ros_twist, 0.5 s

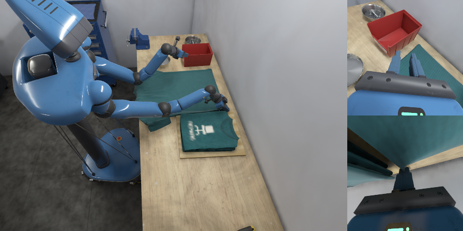R 839 -354 918, 55 -38 -75, 57 83 0, 2. L 749 128 1079, 78 23 -58, 33 -94 7, 26. Base. Camera 110 -920 1991, 28 51 -81, 90 -44 3

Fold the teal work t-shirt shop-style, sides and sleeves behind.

right_twist: {linear: {x: -0.004, y: -0.008, z: 0.000}, angular: {x: -0.01, y: -0.01, z: -0.02}}
right_gripper: {position: 0.003}
left_twist: {linear: {x: 0.000, y: 0.000, z: 0.000}, angular: {x: 0.00, y: 0.00, z: 0.00}}
left_gripper: {position: 0.026}
cmd_vel: {linear: {x: -0.006, y: -0.013}, angular: {z: 0.024}}
